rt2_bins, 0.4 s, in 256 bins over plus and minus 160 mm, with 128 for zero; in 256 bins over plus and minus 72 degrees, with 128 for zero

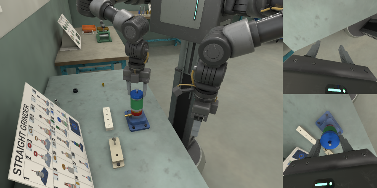R 400 -7 164, 0 0 -100, -53 85 0, 59. L 419 302 181, 0 0 -100, -94 -35 0, 62. Base. Camera 879 464 607, -61 -56 -55, -69 73 2

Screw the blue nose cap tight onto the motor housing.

0 128 128 128 128 128 128 84 128 128 128 128 128 128 112 128 128 128
